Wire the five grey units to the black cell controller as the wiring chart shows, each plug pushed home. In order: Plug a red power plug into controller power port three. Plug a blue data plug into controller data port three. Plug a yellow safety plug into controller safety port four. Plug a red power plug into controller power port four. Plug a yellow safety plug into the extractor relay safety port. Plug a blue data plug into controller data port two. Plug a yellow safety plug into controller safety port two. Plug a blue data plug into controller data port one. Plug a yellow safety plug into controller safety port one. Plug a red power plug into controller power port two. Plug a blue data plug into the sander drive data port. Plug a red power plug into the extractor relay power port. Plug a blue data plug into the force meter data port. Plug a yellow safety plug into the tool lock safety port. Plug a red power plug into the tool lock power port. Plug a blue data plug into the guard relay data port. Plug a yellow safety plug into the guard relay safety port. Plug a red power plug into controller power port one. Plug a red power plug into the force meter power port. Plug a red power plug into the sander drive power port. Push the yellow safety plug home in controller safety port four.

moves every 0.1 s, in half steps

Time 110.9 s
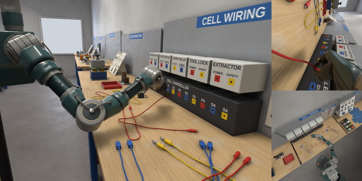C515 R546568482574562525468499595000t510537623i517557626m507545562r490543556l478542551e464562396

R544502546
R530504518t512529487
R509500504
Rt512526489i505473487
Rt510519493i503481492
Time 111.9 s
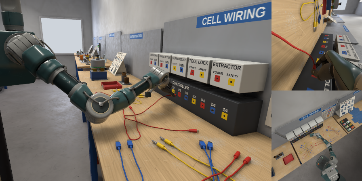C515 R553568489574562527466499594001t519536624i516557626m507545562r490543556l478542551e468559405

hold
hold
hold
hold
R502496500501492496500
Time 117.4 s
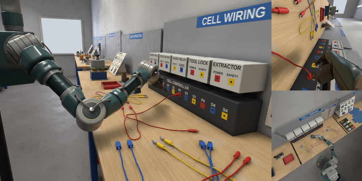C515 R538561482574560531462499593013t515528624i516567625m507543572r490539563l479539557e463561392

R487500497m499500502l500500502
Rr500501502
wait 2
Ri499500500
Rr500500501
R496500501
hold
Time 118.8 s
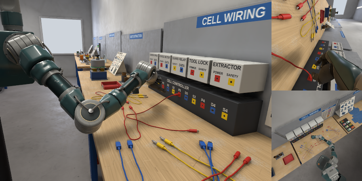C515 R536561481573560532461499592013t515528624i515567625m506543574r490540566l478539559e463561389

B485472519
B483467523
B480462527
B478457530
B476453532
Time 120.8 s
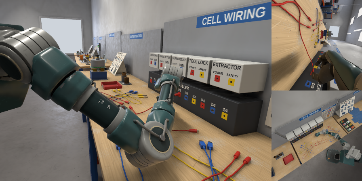C515 R544561462556560557429499570013t515528624i515567625m506543574r490540566l478539559e511561349

hold
hold
hold
hold
hold
hold
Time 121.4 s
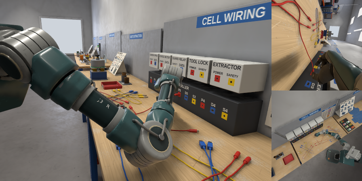C515 R543561462556560557429499570013t515528624i515567625m506543574r490540566l478539559e511561349

R505498462500492500500
R514500420500484500500
R522500389500476500500e502484410
R524498379500470500500e495484413
R525498374500466500500e491486424
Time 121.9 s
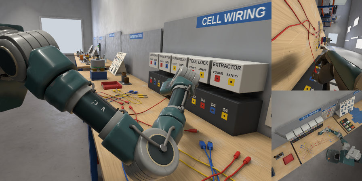C515 R547561441546560566418499558012t515528624i515567625m506543574r490540566l478539559e511558331

R525498372498464500500
R525498372498462500500
R525498372498462500500
R525500372498462500500
R525500374498464500500
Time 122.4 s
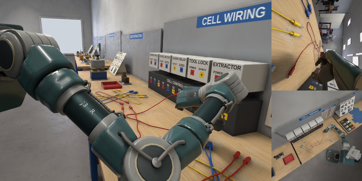C515 R553561408521561577404499527013t515528624i515567625m506543574r490540566l478539559e509554318

R525504374498466500500
R523514383498472500500e510462471
R517534421500482500500e509464472
R508548462498490500500
R502536487
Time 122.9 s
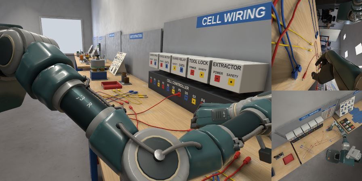C515 R558568384504561579400499506013t515528624i515567625m506543574r490540566l478539559e510547312

R500512498
R498500498500500498500
hold
hold
R502522502500502500500
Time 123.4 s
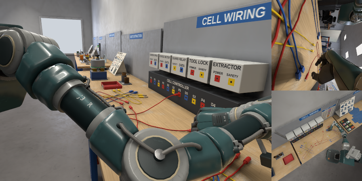C515 R558570383504561579400499505013t515528624i515567625m506543574r490540566l478539559e510548312

R505546503500504500500
R503552504
R500546502
R500536500498502498500
R498526498
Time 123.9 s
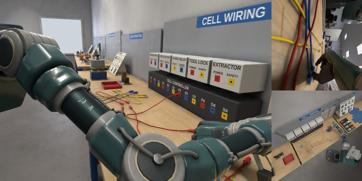C515 R560582384505562578400500507012t513528624i515567625m506543574r490540566l478539559e509551314

R496514499t502498501e502498500
R498508498
R500506498500500502500t505497501
hold
Rt506497501
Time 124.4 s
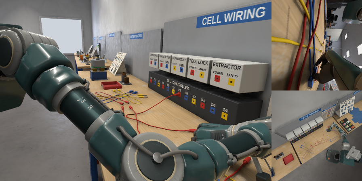C515 R560583384506561579400500507011t512529624i515567625m506543574r490540566l478539559e509551314

Rt507497501i500499500
Rt508496501
hold
Rt509496501i501499500
R498504498t509496501
Rt510496501
Rt509495501i500499500
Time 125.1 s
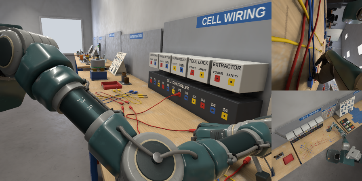C515 R560582384506562579400500507012t513528624i516567625m506543574r490540566l478539559e509551314

Rt510495501
hold
hold
R500506498t504503500i500496500
Rt502505500i500495500
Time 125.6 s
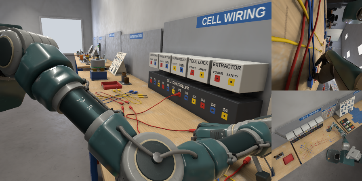C515 R560582384506562579400500507010t514529624i516565626m506543574r490540566l478539559e509551314

Rt501505500i500495500
Rt501504500i500494500
Rt501504500i501493499
Rt501504500i501491499
Rt501499500
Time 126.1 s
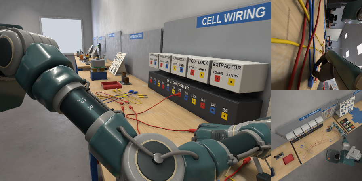C515 R560583384505561579400499507004t514534625i515563627m506543574r490540566l478539559e509551314

Rt501509497i502486496m500500499r500500499
Rt503520492i505476490m500500497r500500497l501500498
Rt504531486i506467483
Rm501500497r500500497l501500497
Rm501500497r500500497
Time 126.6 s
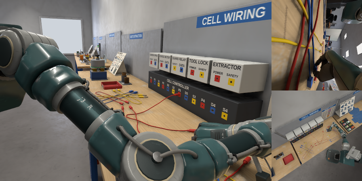C515 R560582384505561579400499507000t512537623i517560626m506543571r490540563l479539557e509551314

Rt507528487i504468484m500500497r500500497l501500498
Rm500500497r500500497l500500498
hold
R497494507498502498500t508528487m500500497r500501497l500500498
R495466524498506498500
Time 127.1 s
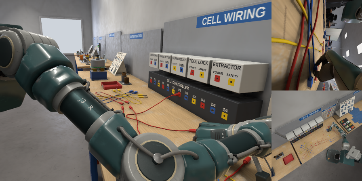C515 R560582385506562578400499509001t514536623i516560626m507544566r490540559l479540554e509551314

R490446551500514498500t507527488i505470485m500500497r500501498l500501498
R481450586500528498500t505519493i503477491m500500497r500501498l500501498
R476468613500538500500i503478491m500501498e490522510
R475478626500546500500t504522491i504475489r499501499l500501499
R475484628500550500500t503525489i505473488m500501499r499501499
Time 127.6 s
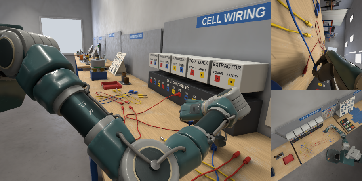C515 R556572412531563571408500539002t516536624i517560626m507545563r490541557l478541551e508555316

R475486628502552500500t503528488i505470486l500501499
R475486628502554500500t504529487i505468485r500502499
R473486630502556498500
R473486630502554498500i506469485e518512578
R473484630502550500500e503536614
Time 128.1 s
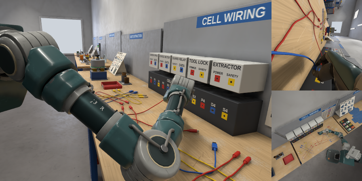C515 R552570446561563548438500578002t516535624i515560626m507545562r490543556l478542550e511558329

R482484632502548500500e484548642
R498486631502544498500e471538659
R517490615502536498500
R539498582502522498500
R548504543502510498500
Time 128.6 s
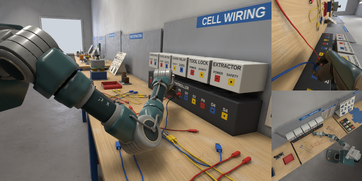C515 R557568474573562528465500594002t516535624i515560626m507545562r490543556l478542550e506564365

R529504514
Rt502529487
R498500498t502524490i505474489
Rt500516494i503482493
Rt501513496i503484495
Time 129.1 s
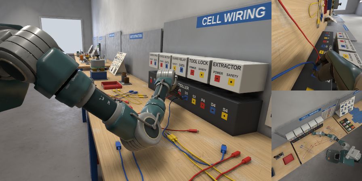C515 R560568474574561528465499594003t516535624i515560626m507545562r490543556l478542550e507563368

hold
R498500500t501514495
hold
hold
hold
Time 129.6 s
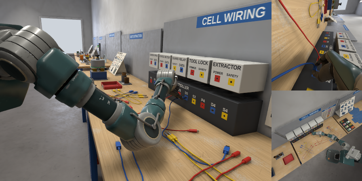C515 R560569475574561528465499594003t515534624i516560626m507545562r490543556l478542550e506563368

hold
hold
hold
hold
hold
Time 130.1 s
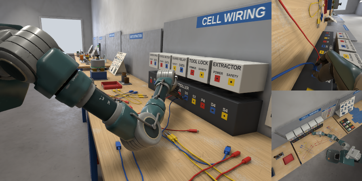C515 R560569475574561528465499594003t515534624i516560626m507545562r490543556l478542550e506563368

hold
hold
hold
hold
hold
Rt503515495i502485494
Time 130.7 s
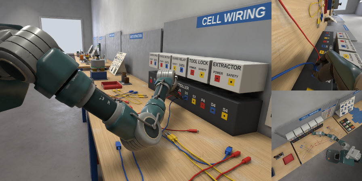C515 R560569475574561528465499594003t515534624i516560626m507545562r490543556l478542550e506563368

hold
R498498498502500500500
R499498496508500500500
R500496492511502502500
R500496492511502502500
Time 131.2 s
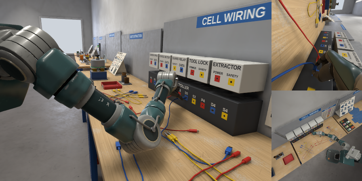C515 R560568474574561530466494594003t515534624i517560626m507545562r490543556l478542550e506564366

R499496496508500500500
R502500500
R505498503
R505498503
R504498501
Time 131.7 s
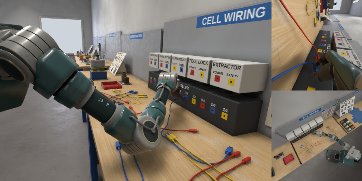C515 R562568474573560532466491594003t516534624i517560626m507545562r490543556l478542550e506564365

Rt502517494i501484494
R504498501t502520493i502481493
R506500501t503523491i504478491
R506500501t503526490i505476490
R506500501t503528488i503472487
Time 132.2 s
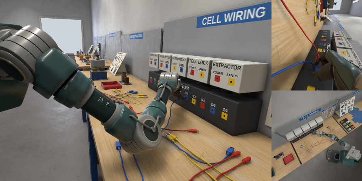C515 R563568474573560532466491594002t517535624i518560626m507545562r490543556l478542550e506564366

R504500501t501531486i499469484
R510498500t504530486i506470486
R515498501
R515498501
R517498503
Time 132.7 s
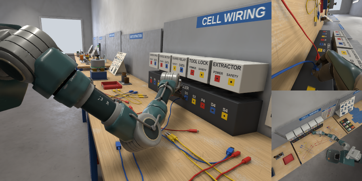C515 R563569475573560532465492593002t516536624i516560626m507545562r490543556l478542550e507563366

R521498504
R521498504t502528487i506468484
hold
hold
hold
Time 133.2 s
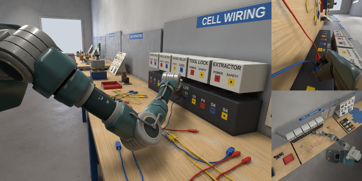C515 R564568475573560532465492593002t517535624i516559626m507545562r490543556l478542550e507562367

R504500499t501515495i503483494
R496500499t500501500i500500501
R496500501t501499500i500501500
Rt500499500i499501500
Rt500498500i499501499
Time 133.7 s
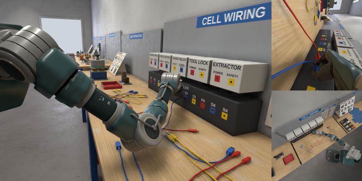C515 R565569475573560532466492594006t516533624i516562626m507545562r490543556l478542550e507563367

R491494498t500498499i499502499
R471474490t501496499i500504499
R449452480t500497500
R425442470i500502500
R407444466t499500501m500499505r500498504l500499504e488520482
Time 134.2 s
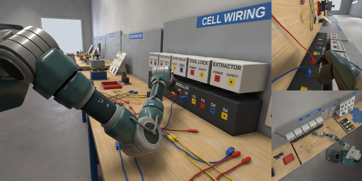C515 R552559471574560532466491594012t516529624i516566625m507545562r490543556l478542551e506564363

R398448462m500499506l500499503e483522487
R396454462t499500500i500499500m500500506r500498507l501498506
R410462467m500500504r500500504l500499502
R436468476502502498500m500501504r500500502l501498503
R505466497518504486500m500500502r500500502l501499503
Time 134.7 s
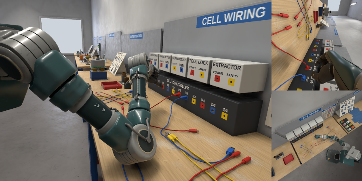C515 R531548463575557533466490594011t516529624i516565625m507544571r490541562l478539556e503569361

R571460516537506472500m500500502
R593460518544502465500m499500502r500500502
R491498496498498500500r500500502l500500501 B500500500
R495500495498500500500m500500502
Rr500499501
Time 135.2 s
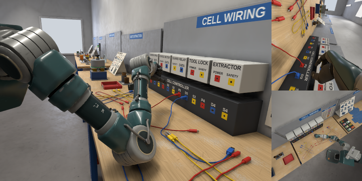C515 R535544464579550536467485593011t515529624i516565625m506544573r490541565l479538559e503569359

hold
Rm500500501
Re505494497
Re531472479
R498496500e552448465
Re558436462
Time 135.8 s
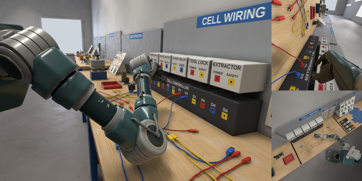C515 R536544464579550536467485593011t515529624i516565625m506544574r490540566l479538559e508564356

Re556432464
Re550430467
Re543430473
Re538430476
Re533434481
